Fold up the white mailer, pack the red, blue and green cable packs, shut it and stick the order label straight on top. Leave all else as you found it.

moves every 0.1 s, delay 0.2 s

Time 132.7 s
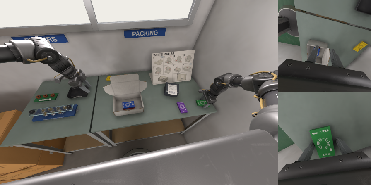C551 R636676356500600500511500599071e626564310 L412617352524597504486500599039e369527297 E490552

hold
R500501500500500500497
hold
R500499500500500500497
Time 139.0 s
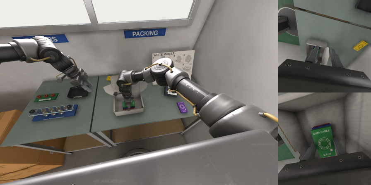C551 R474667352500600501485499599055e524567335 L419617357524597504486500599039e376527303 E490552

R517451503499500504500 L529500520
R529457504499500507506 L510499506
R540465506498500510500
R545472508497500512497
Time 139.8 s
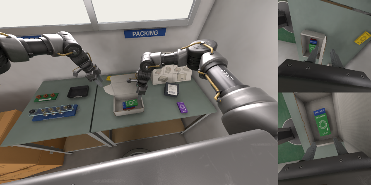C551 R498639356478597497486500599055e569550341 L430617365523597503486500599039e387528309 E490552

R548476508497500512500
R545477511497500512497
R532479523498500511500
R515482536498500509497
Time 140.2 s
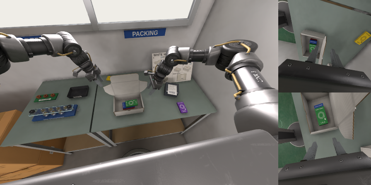C551 R518630359461592495486500599049e596548334 L430617365523597503486500599039e387528310 E490552

R492488544499500505500e478492509
R476494543500500502497
R478498528
R490499511500500499497
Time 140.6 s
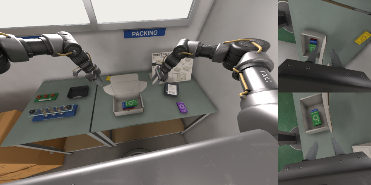C551 R518624375453588493486500599043e592546335 L430617365523597503486500599039e387528310 E490552

hold
hold
hold
hold
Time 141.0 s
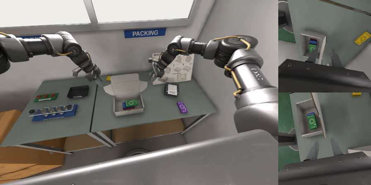C551 R516624378454588493486500599040e588545337 L430617365523597503486500599039e387528310 E490552

hold
R499501500 L498501500
hold
R500500500
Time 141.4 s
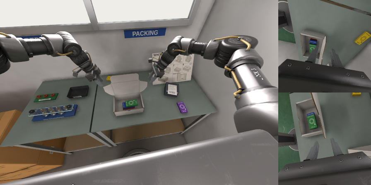C551 R516624378454588493486500599040e588545337 L430617365523597503486500599039e387528310 E490552

hold
R499500500 L499500500
hold
R495508499500500500494 L502509500500500499495
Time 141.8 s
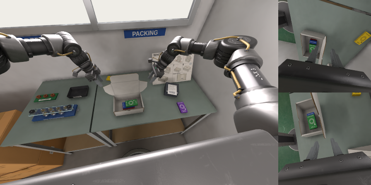C551 R516624378454588493486500599040e588545337 L430617365523597503486500599039e387528310 E490552

R486525499 L507527502
R480536498499500500490 L509540503499500499491
R481535499 L508537504
R488523499 L505525503
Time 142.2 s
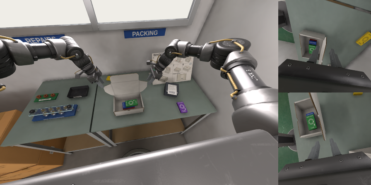C551 R511632378454588493485501599030e583551339 L432626366524597503486501599030e388535312 E490552

L503510500
R500501498
L501498498
R500500500500500500470 L500500500500500500469
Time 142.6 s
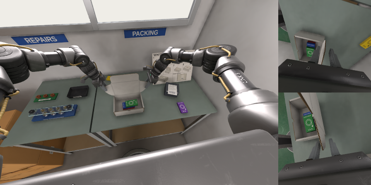C551 R508638378454588492486501599030e580554339 L433633366525597502486501599030e390539313 E490552

hold
hold
L500500499
hold
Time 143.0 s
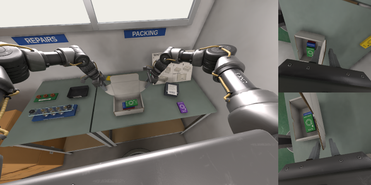C551 R508638377454588492486501599030e580554339 L433633366525597502486501599012e391539313 E490552

hold
hold
hold
hold
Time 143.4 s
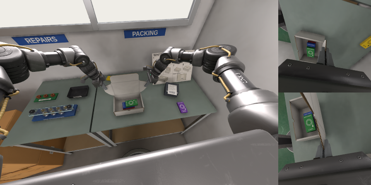C551 R508638378454588492485501599002e580554339 L433633366525597502486501599002e390539313 E490552

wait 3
R501499500 L502499499
R502499499 L502498499
hold
hold
R500500500
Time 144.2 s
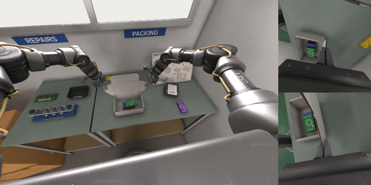C551 R509638377454588492486501599002e581554339 L434633366524597502486501599002e390539313 E490552

hold
R500500500500501500500 L500500500500498500500
R499500499501507500500 L501499498501491500500
R499499499502513500500 L501499495502483500500
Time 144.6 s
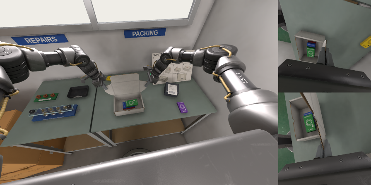C551 R509638377454588492486501599002e581554339 L434633366524597502485501599002e390539313 E490552

R498499499502516501500 L501499494502480500500
R497499498502517501500 L502500494502479500500
R496500499502517501500 L502500495502479499500
R496500500502517501500 L503500496502479499500
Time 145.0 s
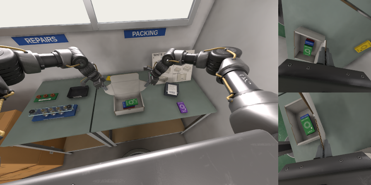C551 R508638377453588504506499600002e586557337 L434632364522597511460499592002e385540311 E490552

R496501499501517502500 L503500496501479499500
R496501499501517502500 L504500496502479499500
R496501499502517502500 L505500496502479499500
R495501499502517502500 L505500497502479499500
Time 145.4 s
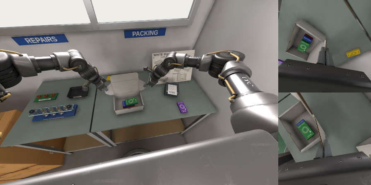C551 R506638377455587517529497596002e589559336 L435633362518597519435497576002e382542309 E490552

R495501500502517501500 L505501497502479499500
R494500501502516501500 L505501498502480499500e505501503
R494501500501516502500 L506501498502480499500
R493501500501516502500 L506500499502479499500
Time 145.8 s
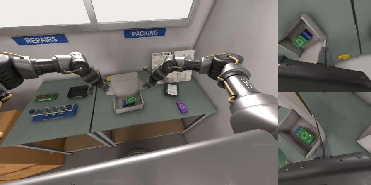C551 R504639377459586529551495586002e589562336 L437633361512596527416495554002e383544310 E490552

R493501500502517502500 L507500499502479499500
R493501501502517502500 L507501500502480498500
R493502501502516502500 L507501500502480498500
R492502501501516502500 L507501501502480498500
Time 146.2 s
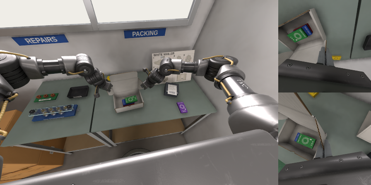C551 R502639377465584540570496571002e585565336 L439634361505595532404495527002e387545312 E490552

R492501501502516502500 L507500502502479499500
R492501502502516502500 L507500502503479498500
R492501503502516503500 L507501502503480498500
R492502503501516503500 L507501503503480498500
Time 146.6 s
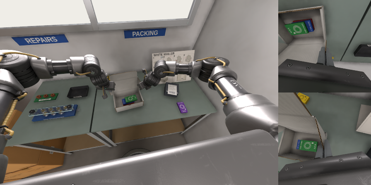C551 R499640378472583549585497553002e579567338 L442634362496594535400497498002e393546315 E490552

R492502503502516503500e477504503 L507501503503480498500e520500509
R493503501504514503500e480505502 L507502502505482499500e522494506
R497506497510508505500e497511498 L506505496511490502500e518495507
R501510492516503506500 L506509489516496505500e519501505
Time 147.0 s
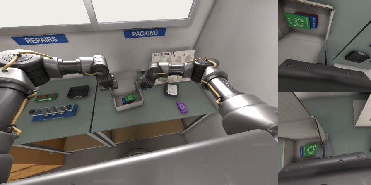C551 R496640379480580556594500533002e570569339 L445634363488592537404500471002e401546317 E490552

R503511490518500506500 L506510486518500506500e523502506
R503512490517500506500 L505511487517500506500e531504508
R502512492516500506500e494486505 L504511490516500506500e537505507
R501513492515500505500e471473511 L504512491515500505500e544508507
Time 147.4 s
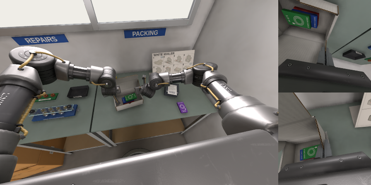C551 R496644376476563574595500531002e575574337 L447638358481580557405500468002e410547320 E490552

R502511495514500504500e455473511 L503510492514500505500e547508505
R502507497509499502500e467486505 L502507495509500503500e533507502
Re487496501
hold
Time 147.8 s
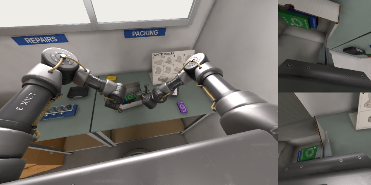C551 R497648373472547584595501531002e562564341 L448643355476567570405501468002e428550322 E490552

hold
hold
L500500500500500500518
hold
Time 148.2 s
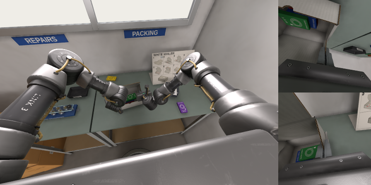C551 R497648373472547584595501531002e561564341 L448643355476567571405501468002e428550322 E490552

hold
hold
L503491491500500500504e512489501
L508477476499500499500e535468499
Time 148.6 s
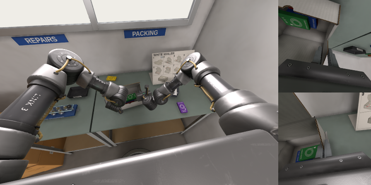C551 R497648373473547584595500531002e561565341 L448643355476567571405501468020e428550322 E490552

L505470470498497497504e538452496
L494475477494491493500e513452494
L484483487492487490503e477461496
L478488492490486488500e455471496
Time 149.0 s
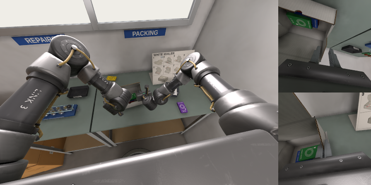C551 R497648374473547584595500531002e561565341 L448633346476570567407504463028e437535321 E490552

L478489495490486487504e449477494
L482488497491486487500e450479491
L487486499491486488503
L490484501491486488500
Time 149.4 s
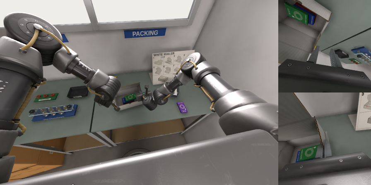C551 R497648373473547584595500531002e562565341 L441628344477582553418513444035e420524318 E490552

R501500500 L492482504491486488504
L493481506491486488500
L496481507491487488504
L498480510491487487500
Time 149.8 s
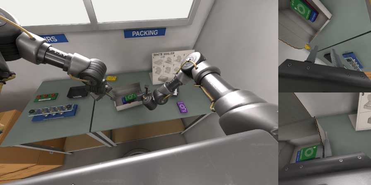C551 R497648373473547584595500531002e562564341 L437621345483591537433517427042e404518313 E490552

L500480511491487488503
L501480511491486488500
L502482511491486488504
L505485511491486488500
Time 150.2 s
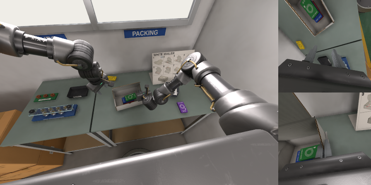C551 R497648373473547584595500531002e562564341 L437613349493597523452517414049e394515309 E490552

L507489511491486488503
L510492511492487488500e498504501
L512495511492487488504
L515497511491486488500
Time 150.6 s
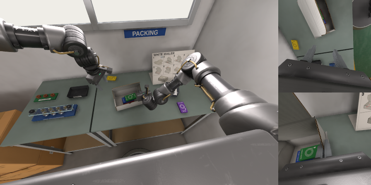C551 R497648373473547584595500531002e562564341 L440608353507599510472512405056e392516308 E490552

L517501511491486488504
L519503511491486488500
L520505511492486488503
L520505511492487488500
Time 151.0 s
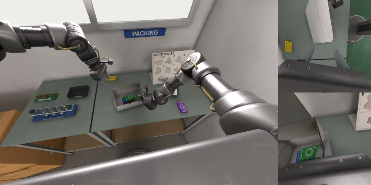C551 R497648373473547584595500531002e562565341 L446608358523597500493502400064e393522311 E490552

L520505511492487487504
L520505511491486488500
L520506511491486488503
L521506512491486488500
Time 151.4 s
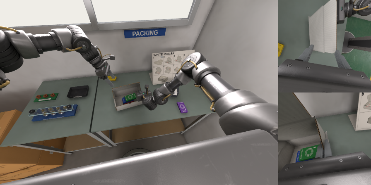C551 R497648373473547584595500531002e562565341 L454610362539592494511489401071e394530313 E490552

L521505512492486488504
L521505511492486488500
L516504508494489490500
L508502504
